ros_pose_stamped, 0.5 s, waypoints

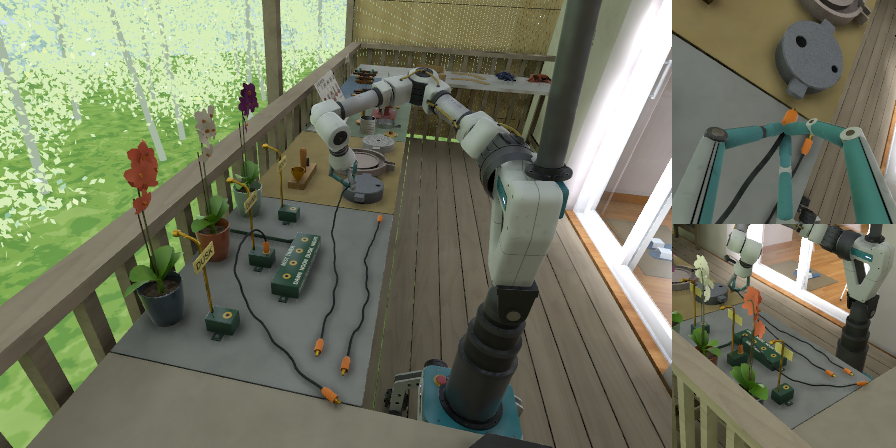R 491 -394 147, -12 -53 -84, -99 0 14, 3, tips 0 -7 200, 6 3 197, -8 7 200. Base. Camera 318 805 757, 15 -83 -54, -98 -20 4
pose: {position: {x: 0.4908, y: -0.3935, z: 0.1473}, orientation: {x: 0.693, y: -0.662, z: 0.147, w: 0.244}}
gripper: {position: 0.0028}
thumb: {thumb_x: 0.0000, thumb_y: -0.0066, thumb_z: 0.2001}
index: {index_x: 0.0056, index_y: 0.0032, index_z: 0.1971}
middle: {middle_x: -0.0078, middle_y: 0.0067, middle_z: 0.2003}
base: {forward: 0.0000, left: 0.0000, turn_left: 0.000}

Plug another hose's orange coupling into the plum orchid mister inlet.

pose: {position: {x: 0.5691, y: -0.3774, z: 0.1773}, orientation: {x: 0.567, y: -0.818, z: 0.078, w: 0.058}}
gripper: {position: 0.0000}
thumb: {thumb_x: 0.0000, thumb_y: 0.0012, thumb_z: 0.1968}
index: {index_x: 0.0031, index_y: 0.0020, index_z: 0.1964}
middle: {middle_x: 0.0030, middle_y: -0.0017, middle_z: 0.1961}
base: {forward: 0.0000, left: -0.0006, turn_left: 0.000}
